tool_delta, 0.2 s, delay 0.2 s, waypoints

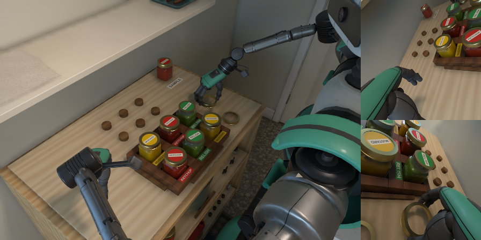R 152 738 907, 0 100 0, -94 0 -34, 67, tips 15 8 125, 24 90 126, 6 90 125, -10 40 59, -21 40 54. L -172 623 419, -1 100 0, 15 0 -99, 90, tips 15 6 124, 23 -99 125, 6 -99 126, -10 -40 66, -22 -39 60. Base. Camera 812, 3 69 72, 100 -4 0

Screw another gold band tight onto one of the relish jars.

R528558425499500445485t501517499i499491500m500491499r500501498l500501498 L500500501500500501499t500500500i500500500m500500500r500500499l500500500 B500500500
